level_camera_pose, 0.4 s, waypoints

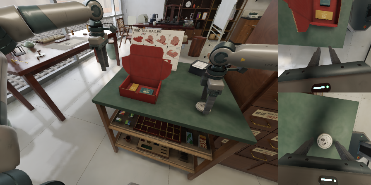R 339 400 372, 13 99 -5, -33 0 -94, 96. L -197 285 559, 0 100 -1, -9 -1 -100, 36. Base. Head 13 41. Camera 432, 0 65 76, 100 0 0
R585600343513599495467500406096 L451571390500600499491499400036 B500500500 E500500

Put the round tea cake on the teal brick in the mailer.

R585605343514599495467500406091
